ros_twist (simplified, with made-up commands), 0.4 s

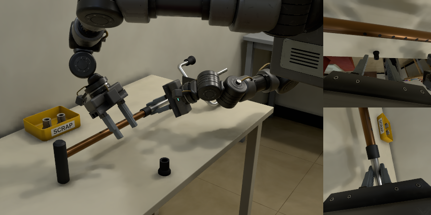R 517 224 74, 75 46 -47, 50 8 86, 18. L 408 423 110, -53 -24 -81, 14 -97 20, 50. Base. Camera -341 1004 607, 66 -63 -42, -69 -72 0

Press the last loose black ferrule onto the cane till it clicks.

right_twist: {linear: {x: 0.000, y: 0.000, z: 0.000}, angular: {x: 0.00, y: 0.00, z: 0.00}}
right_gripper: {position: 0.000}
left_twist: {linear: {x: -0.180, y: -0.035, z: -0.051}, angular: {x: 0.13, y: 0.68, z: 0.81}}
left_gripper: {position: 0.050}
cmd_vel: {linear: {x: 0.000, y: 0.000}, angular: {z: 0.000}}
